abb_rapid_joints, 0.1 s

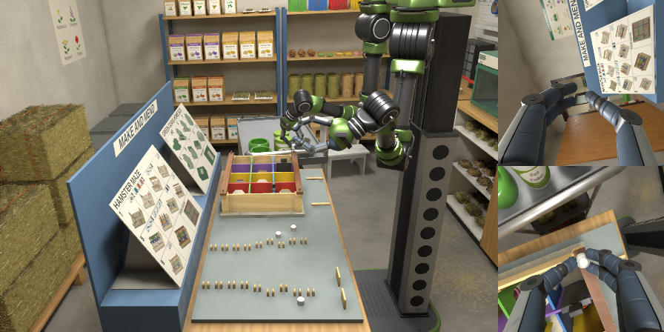R joints -18 -7 120 -30 -89 -155, 423 -186 1023, -15 -20 -97, -95 31 8, 10, tips 0 -13 144, 12 15 146, -12 14 146. L joints 60 8 130 40 -98 -57, 478 510 1322, 99 -16 0, 5 33 -94, 12, tips 0 15 145, 12 -14 147, -12 -14 147. Torso joints 781. Base. Camera 598 1597 1710, 2 -91 -40, -100 0 -4
T_ROB_R: MoveAbsJ [-18.3,-6.8,119.7,-29.8,-88.6,-154.6], vmax, fine, tool0;
T_ROB_R: g_MoveTo 10.3;
T_ROB_R: Set_thumb [0.0,-13.1,144.3];
T_ROB_R: Set_index [11.5,14.6,146.1];
T_ROB_R: Set_middle [-11.5,14.0,145.7];
T_ROB_L: MoveAbsJ [60.2,8.4,130.4,40.3,-98.5,-57.2], vmax, fine, tool0;
T_ROB_L: g_MoveTo 12.0;
T_ROB_L: Set_thumb [0.0,14.9,145.1];
T_ROB_L: Set_index [11.5,-14.0,146.6];
T_ROB_L: Set_middle [-11.5,-14.4,146.5];
Set_torso [781.0];
Set_base [0.0,0.0,0.0];

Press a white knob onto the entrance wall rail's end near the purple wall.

T_ROB_R: MoveAbsJ [-17.9,-6.7,118.9,-29.2,-88.1,-154.6], vmax, fine, tool0;
T_ROB_R: g_MoveTo 0.0;
T_ROB_R: Set_thumb [0.0,-4.2,140.3];
T_ROB_R: Set_index [11.5,5.8,143.1];
T_ROB_R: Set_middle [-11.5,6.3,142.8];
T_ROB_L: g_MoveTo 12.1;
T_ROB_L: Set_thumb [0.0,14.3,145.2];
T_ROB_L: Set_index [11.5,-13.6,146.7];
T_ROB_L: Set_middle [-11.5,-14.5,146.5];
